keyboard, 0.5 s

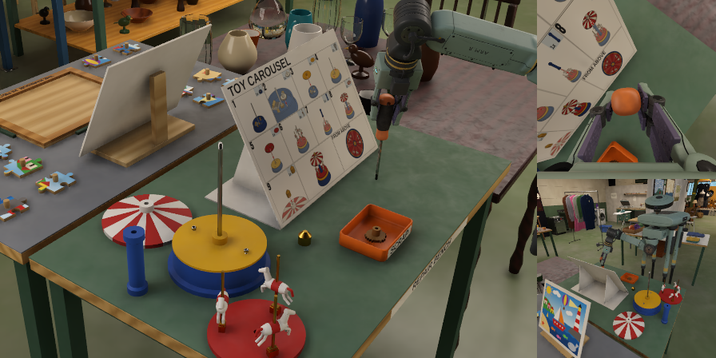R 274 667 1373, -3 93 37, 100 1 5, 33. Base. Camera 835, 2 52 85, 100 -4 0

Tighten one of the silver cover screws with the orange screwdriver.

> f1 w4 k19 l1 x5
